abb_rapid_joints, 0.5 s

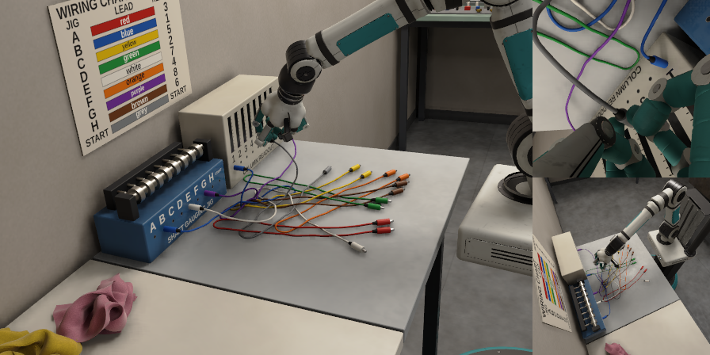R joints -19 11 106 -31 40 58, 644 112 130, 50 -18 -85, 80 -27 53, 19, tips 0 28 100, 26 -8 108, 11 5 141, -11 5 140, -26 -9 108. Torso joints 544. Camera -70 1227 666, 50 -75 -43, -85 -52 -8
MoveAbsJ [-18.8,11.4,106.5,-30.6,40.3,57.6], vmax, fine, tool0;
g_MoveTo 18.7;
Set_thumb [0.0,27.8,100.0];
Set_index [25.5,-7.9,108.2];
Set_middle [11.1,5.5,140.7];
Set_ring [-10.9,4.6,140.5];
Set_little [-26.2,-8.7,108.3];
Set_torso [543.7];

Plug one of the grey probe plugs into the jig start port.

MoveAbsJ [-22.1,20.5,101.9,-21.0,30.6,37.1], vmax, fine, tool0;
g_MoveTo 4.0;
Set_thumb [0.0,27.9,99.9];
Set_index [25.7,-7.9,108.3];
Set_middle [-6.9,2.4,131.7];
Set_ring [6.9,1.4,131.2];
Set_little [-26.0,-8.6,108.8];
